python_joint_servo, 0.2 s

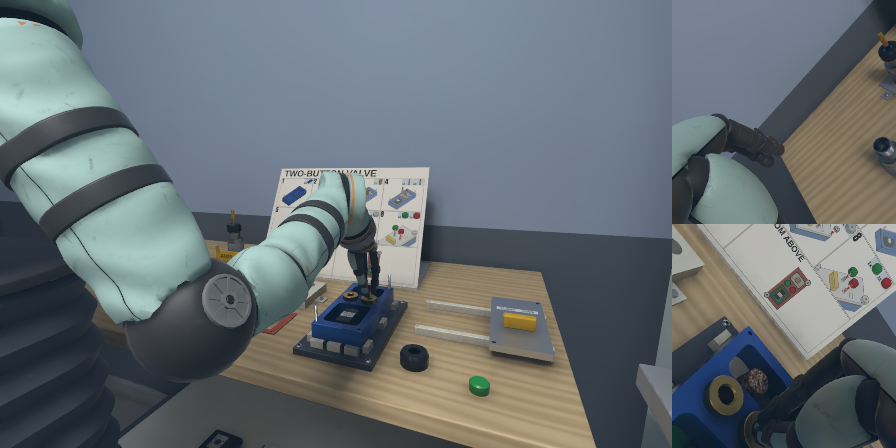R joints 3 29 4 103 46 -78 24, 441 -384 75, 4 -8 -100, 100 1 3, 0, tips 13 32 105, 18 40 105, 3 45 106. L joints 30 92 -22 121 93 -77 66, 429 361 328, 0 0 -100, -100 0 0, 81, tips 13 10 103, 18 -89 104, 3 -90 105. Torso joints 400. Base. Camera -129 -592 321, 89 41 -21, 41 -91 -3
right.servo_j([0.047, 0.500, 0.071, 1.791, 0.795, -1.363, 0.415])
right.gripper.move(0.000)
right.move_thumb(0.013, 0.032, 0.105)
right.move_index(0.018, 0.040, 0.105)
right.move_middle(0.003, 0.045, 0.106)
left.servo_j([0.529, 1.599, -0.388, 2.119, 1.623, -1.347, 1.156])
left.gripper.move(0.081)
left.move_thumb(0.013, 0.010, 0.103)
left.move_index(0.018, -0.089, 0.104)
left.move_middle(0.003, -0.090, 0.105)
torso.move(0.400)
base.move(0.000, 0.000, 0.000)

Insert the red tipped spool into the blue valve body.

right.move_thumb(0.013, 0.031, 0.105)
right.move_index(0.018, 0.041, 0.105)
right.move_middle(0.003, 0.046, 0.106)
